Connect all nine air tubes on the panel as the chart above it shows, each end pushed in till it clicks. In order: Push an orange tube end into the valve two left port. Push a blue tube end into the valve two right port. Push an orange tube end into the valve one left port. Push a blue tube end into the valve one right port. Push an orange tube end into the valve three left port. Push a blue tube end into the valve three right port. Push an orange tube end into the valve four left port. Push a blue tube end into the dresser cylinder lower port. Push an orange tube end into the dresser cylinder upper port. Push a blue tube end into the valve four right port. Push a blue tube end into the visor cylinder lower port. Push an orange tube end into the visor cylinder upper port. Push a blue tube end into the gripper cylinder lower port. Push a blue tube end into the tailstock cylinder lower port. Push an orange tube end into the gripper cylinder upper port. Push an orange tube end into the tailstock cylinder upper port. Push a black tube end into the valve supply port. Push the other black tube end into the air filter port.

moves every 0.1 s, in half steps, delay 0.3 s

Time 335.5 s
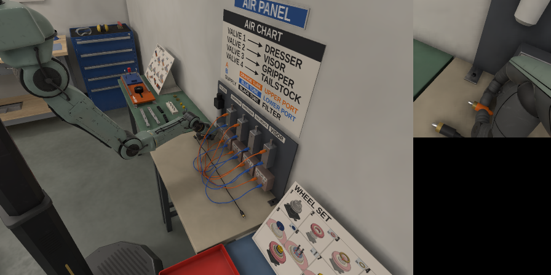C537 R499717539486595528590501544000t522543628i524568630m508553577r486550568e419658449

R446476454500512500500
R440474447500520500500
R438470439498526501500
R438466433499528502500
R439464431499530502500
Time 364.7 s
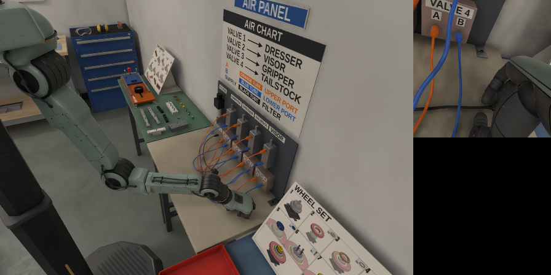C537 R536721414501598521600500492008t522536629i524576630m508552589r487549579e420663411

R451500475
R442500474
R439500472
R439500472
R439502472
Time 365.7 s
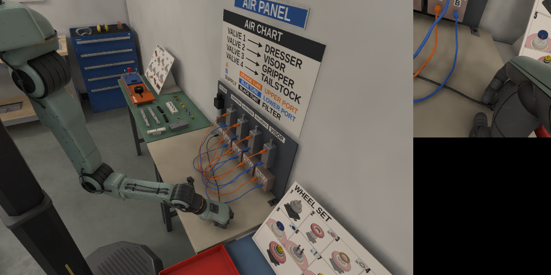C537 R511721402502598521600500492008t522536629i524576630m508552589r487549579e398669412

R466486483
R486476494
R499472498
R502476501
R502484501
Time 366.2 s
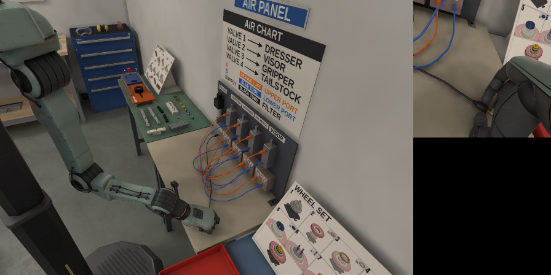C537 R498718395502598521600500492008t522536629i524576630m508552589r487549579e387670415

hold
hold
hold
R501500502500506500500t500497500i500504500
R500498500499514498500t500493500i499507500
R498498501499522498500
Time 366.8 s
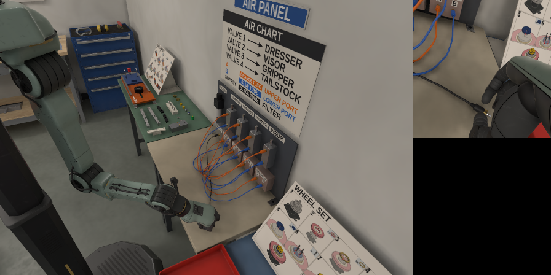C537 R498714396501598521600500492008t522536629i524576630m508552589r487549579e388670415

R498498501501530498500
R498498501501534498500
R499498498499536498500
R498500499500536500500
R498498501499534498500
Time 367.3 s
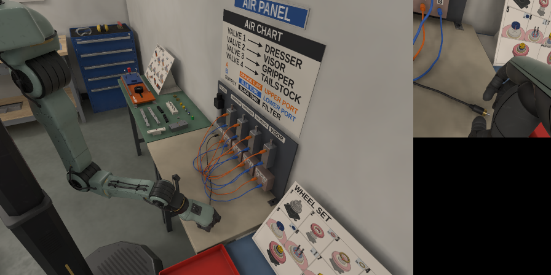C537 R498714396506598521597499475018t522530629i523583631m508552589r487549579e384670416

R498496501499534498500
R498498501501536498500
R498498501501536498500
R498498501499534498500
R501498502499534498500
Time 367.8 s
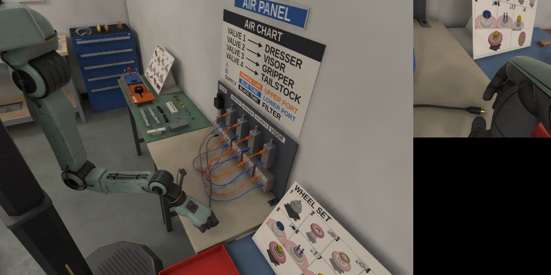C537 R498713395515597517581498441019t522530629i523583631m508552589r487549579e378670418

R501498502502534499500
R500496500502536499500
R500496500499536498500
R498498501499534498500
R498500501502534499500
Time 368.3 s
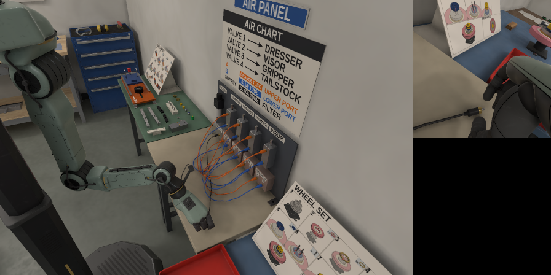C537 R498712395521597513560497420019t522530629i523583631m508552589r487549579e379670417

R500498500502534499500
R501498502499534498500
R501498502500534500500
R500498500502534499500
R498498501502534499500
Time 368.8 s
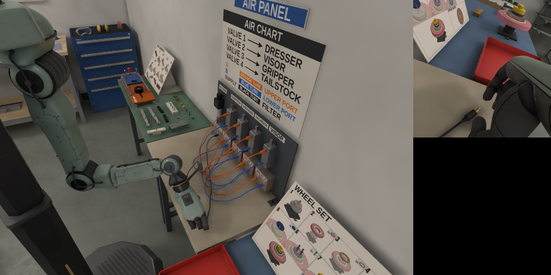C537 R498712395527596505529497404019t522530629i523583631m508552589r487549579e384670417

R498498501500534500500
R501498502500534500500
R502498501502534499500
R502498501502534499500
R500498500500534500500
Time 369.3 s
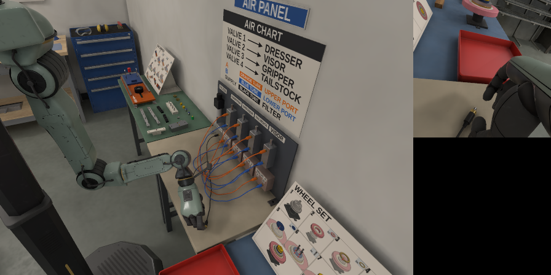C537 R497711395529596497496498400019t522530629i523583631m508552589r487549579e393670418

R500498500500534500500
R500496500502534499500
R499498498502532499500
R501498498500528500500
R502500499500518500500
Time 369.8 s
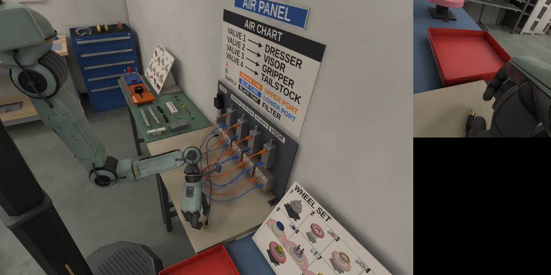C537 R498711394528595488464499407019t522530629i523583631m508552589r487549579e404668420

R500500500502508499500
hold
R500500500500500500500
hold
hold
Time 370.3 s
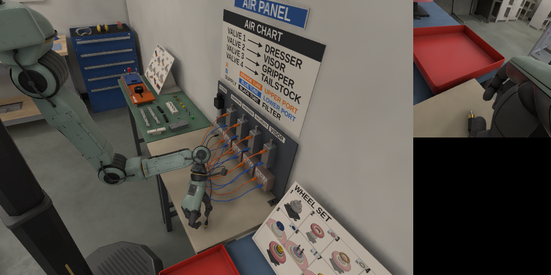C537 R498710394526595483445500417019t522530629i523583631m508552589r487549579e412666420

hold
hold
R498500501
hold
hold
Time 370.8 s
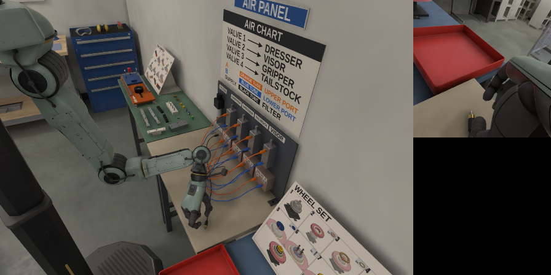C537 R498710394526595483445500417019t522530629i523583631m508552589r487549579e412666420

hold
R501492502500492500500
R501486504501484502500
R501484510501478502500
R502484514499472502500
R506486519499468502500
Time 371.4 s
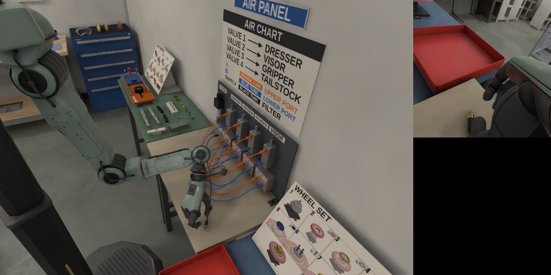C537 R498710394526595484447500415019t522530629i523583631m508552589r487549579e411666420

R507492523501466502500
R508494525501466502500
R506498525501466502500
R508500527501466502500
R508502525501468502500
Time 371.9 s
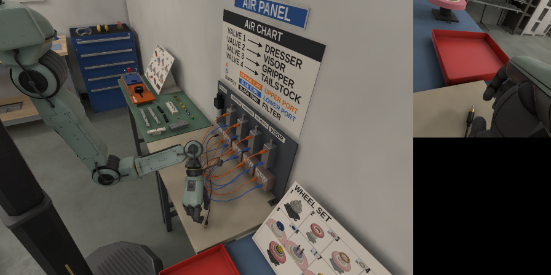C537 R499706399527596491472499404019t522530629i523583631m508552589r487549579e405668420

R506504527501468502500
R508506525501468502500
R507508523501468502500
R508508525501468502500
R507508523501466502500
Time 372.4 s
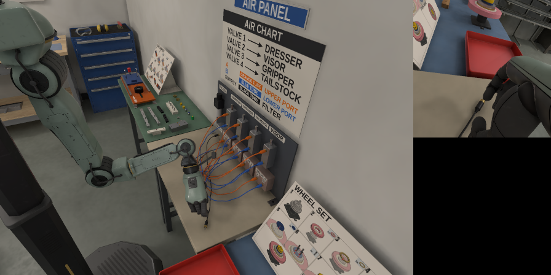C537 R501706407525597500507499400019t522530629i523583631m508552589r487549579e397669420

R505512524501466502500
R506514521501468502500
R506516519502470501500
R505522517502476501500
R504526513500484500500
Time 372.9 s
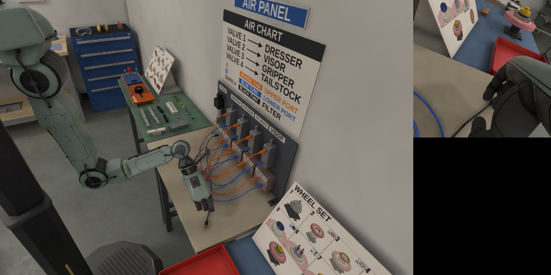C537 R503709414522597507535499406019t522530629i523583631m508552589r487549579e393670419

R502526508
R501526502
R500524500
R498522501
R500516500
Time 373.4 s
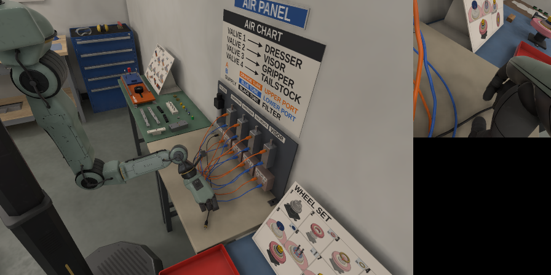C537 R504716418519598511552500415019t522530629i523583631m508552589r487549579e390670418

R499514498
hold
hold
R500500500
hold
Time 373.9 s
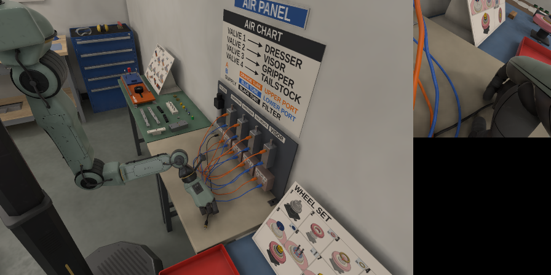C537 R504721418519598511552500414019t522530629i523583630m508552589r487549579e390670418

R498500501t500502500i500498500
R492500500t500503499i500498499
R483500499t500505498i501495498m500500497r500500497
R475500499t500506498i501494498m500500496r500500496
R470500499m500500496
R468500499t500497502i500503502m500500503r500500503
R470500499i499505502
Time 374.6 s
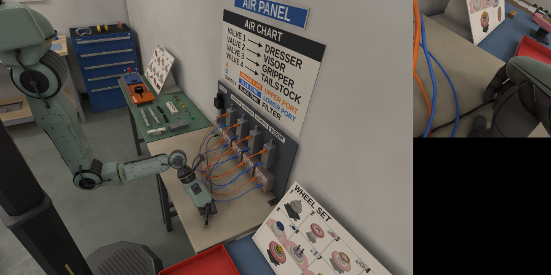C537 R502721418519598511552500414014t523533628i523580629m508552589r487549579e388670418

R472498498r500500503
R475494499
R485484500
R496472501
R502468501500504500500
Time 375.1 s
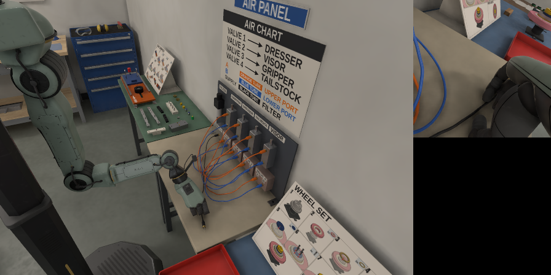C537 R494721417519598511552500414015t522532629i523580630m508552589r487549580e380670416

R504472501500510500500
R503480495501520498500
R499488490501528496500
R498492486498530494500
R498494486498532494500
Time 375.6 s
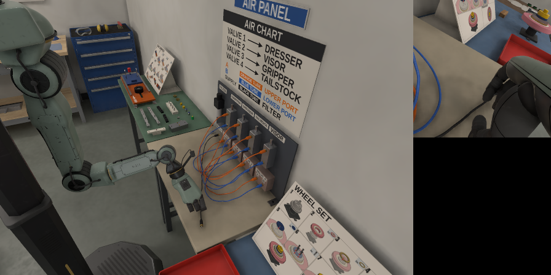C537 R492714418520597511549500413016t522532629i523581630m508552589r487549580e380670416

R500496485501532496500
R500496485501532496500
R499496484499532496500
R499496484499532496500
R497496484499532496500
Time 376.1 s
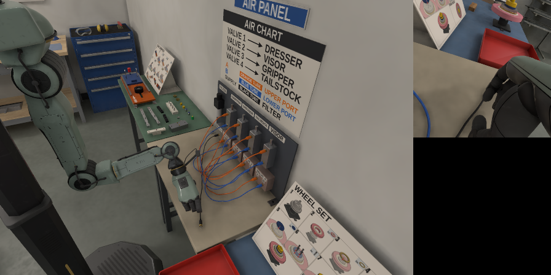C537 R492711414527596504521498402016t522532629i523581630m508552589r487549580e384670417

R497498484499534496500
R499498484499534496500
R502498485501532496500
R499498484501532496500
R499498482498534494500
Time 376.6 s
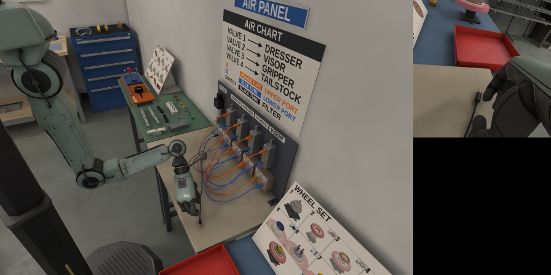C537 R492710409532595494490497401016t522532629i523581630m508552589r487549580e391670419

R499500484498534494500
R500500485499532496500
R500500487499528498500
R501502489501520498500
R498502494501512498500
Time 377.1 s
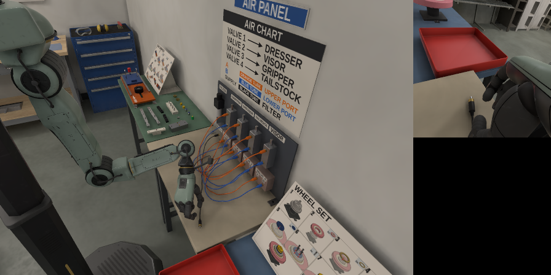C537 R492710404534593484459499409016t522532629i523581630m508552589r487549580e399669421

R499500498
hold
hold
R505508494500506500500t500497500i500502500
R509518487500512500500
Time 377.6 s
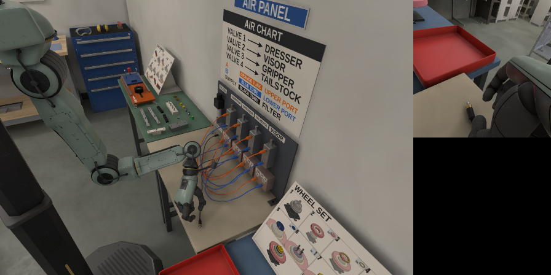C537 R492710401533592478444500417016t522532629i523581630m508552589r487549580e404668422

R511524482500516500500
R511526482500516500500
R509524489500510500500
R503520497
R500518500
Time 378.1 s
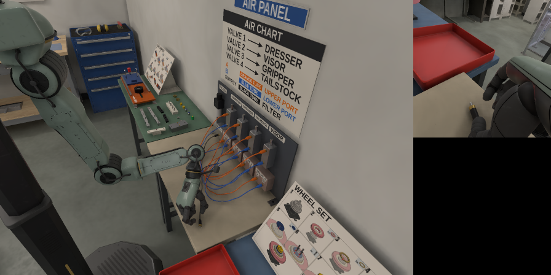C537 R494714398530592475437500423019t522529629i523583630m508552589r487549580e409667422

R498516501
R499514498
R501512498500500500500
R500508500
hold
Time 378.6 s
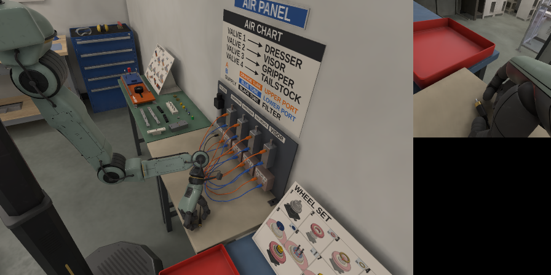C537 R494719397529592474434500425019t522529629i523583630m508552589r487549580e410666422

hold
Rt499502500i500499500
Rt499505500i500496500
hold
Ri500496500
Ri500496500
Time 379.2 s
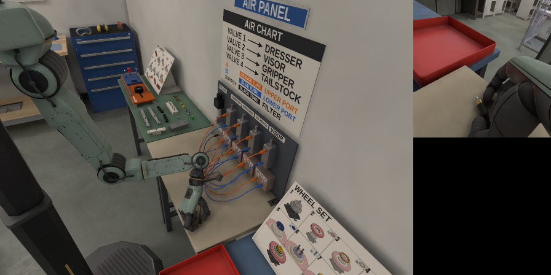C537 R495721397530592474434500425018t523530628i523582630m508552589r487549580e410666422

Rt499502500i500496500
Rt499502500i500496500
Rt500503500i501496500
Rt499500500i500499500
Rt500503499i501497499m500500498r500500498
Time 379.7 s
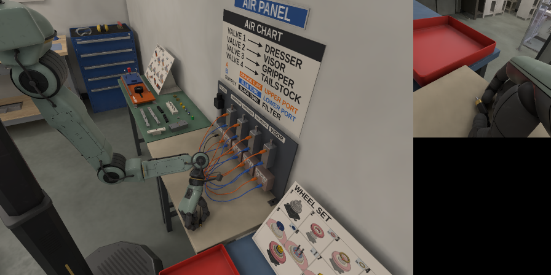C537 R495721397530592475434501425010t523535628i524576630m508552589r487549580e410666422

Rt500506498i501495497m500499496r500500496
Rt500507498i501494497
Ri500496499m500500496r500500497
Rt500501501i500499501m500500496r500500497
Rt500500501m500500496r500500497
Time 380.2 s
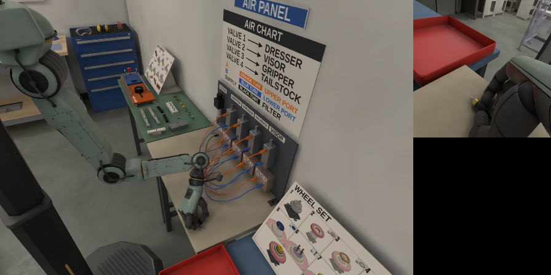C537 R494721397530592475434500425002t523540627i525570628m508552586r487549576e410666422

R500500500m500500496r500501497
Rt500501499i500498499m500500496r500501497
Rt500503499i500497499r500501497
Rt500502499i500498499m500501497r500501497
Rt500502500i500498500r500501498
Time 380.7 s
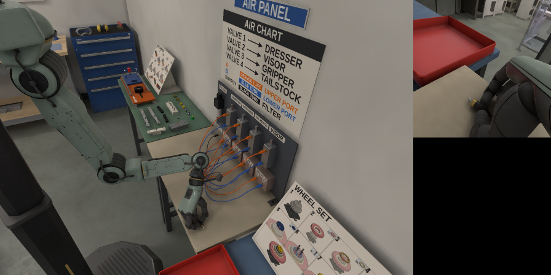C537 R494721397530592474434500425002t523540627i525570629m508552580r487550571e410666422

Rm500501500
Rr500500501
Rt500503500i500497499
hold
Rt500505499i501495498m500501499r500501499
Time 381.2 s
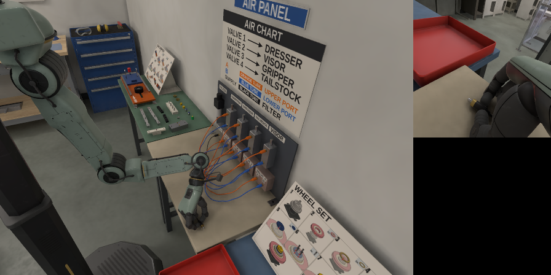C537 R494721397529592474434500425002t523540627i524569630m508553577r487551569e410666422

hold
Rt501506498i501494497r500501498
Rm500500499
Rt501507497i501493497
hold
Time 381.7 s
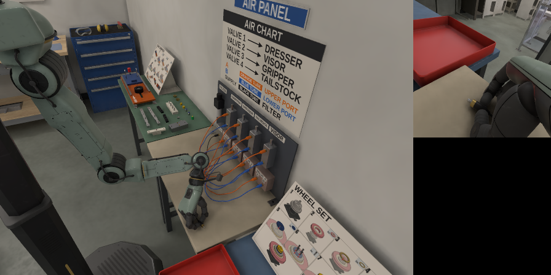C537 R494721397530592474434500425001t522541628i525569630m508554577r487552568e410666422

hold
R496498501
R489492503500498500500
R481484506500496500500t501505499i501495498
R476478509499494498500t501503500i500497499
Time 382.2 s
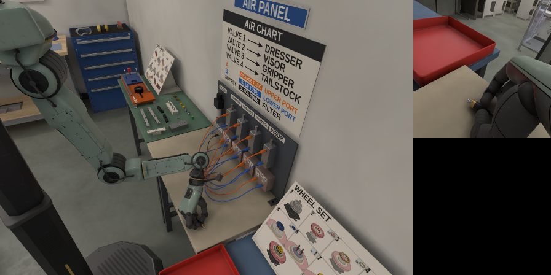C537 R494721397529592474434500425000t522542627i525568630m508554576r487552567e410666422

R467474516499490496500t501502500i500498499m500500501r500500501
R464468526500484494500t501503499r500499501
R461462537500480492500m500500502r500499502
R458458548500476487500t501504498i501496498m500500501r500500501
R460458560503474482500t501505498m500500499r500500499
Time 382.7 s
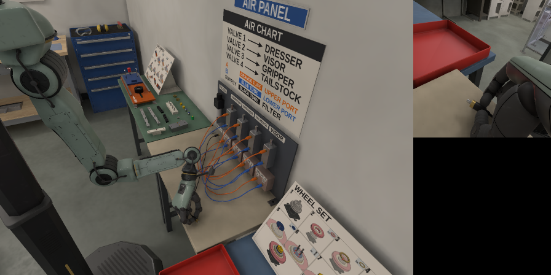C537 R488715400533591476440501420001t522541629i524568631m508554577r487552568e403668421

R465460569502474479500t501506497i501495497
R471464571501474477500i501494497r500500499
R478468573503474474500t502507497
R485470576502474472500
R488472577500476473500i501493497
